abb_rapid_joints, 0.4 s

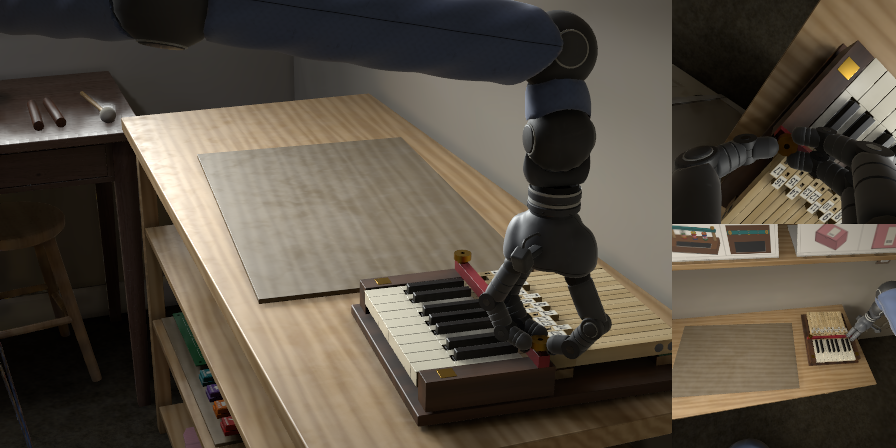R joints 101 58 -119 51 -79 16 -39, 794 -842 76, -1 0 -100, -52 85 1, 11, tips 0 -18 158, 15 18 159, -15 14 160. Torso joints 679. Base. Camera 173 -1884 714, 30 88 -37, 94 -33 -1
MoveAbsJ [101.3,58.2,-119.1,50.5,-78.8,16.4,-39.1], vmax, fine, tool0;
g_MoveTo 11.1;
Set_thumb [0.0,-17.6,157.7];
Set_index [15.2,17.9,159.5];
Set_middle [-15.2,14.2,159.6];
Set_torso [678.6];
Set_base [0.0,0.0,0.0];

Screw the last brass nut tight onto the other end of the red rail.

MoveAbsJ [100.2,58.7,-116.4,50.5,-79.6,14.8,-26.7], vmax, fine, tool0;
g_MoveTo 0.0;
Set_thumb [0.0,-8.2,152.4];
Set_index [15.2,9.8,156.1];
Set_middle [-15.2,5.7,155.3];
Set_base [0.1,-0.1,0.0];
